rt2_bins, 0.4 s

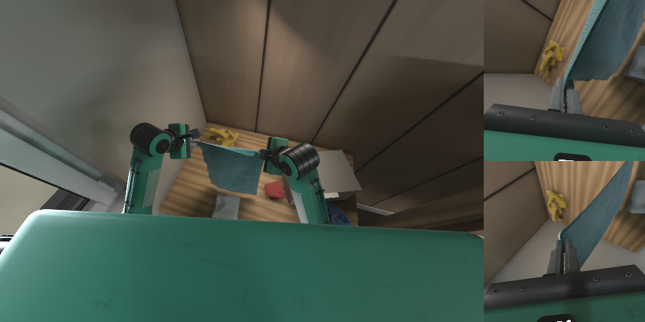R 462 -52 1217, 59 35 -73, -79 11 -60, 4. L 497 197 1218, 58 -26 -77, -81 -7 -58, 3. Base. Head 3 58. Camera 123 4 1703, 53 3 -85, 5 -100 0

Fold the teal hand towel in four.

0 119 130 127 128 139 126 242 119 129 126 134 138 123 251 128 128 128 128 128
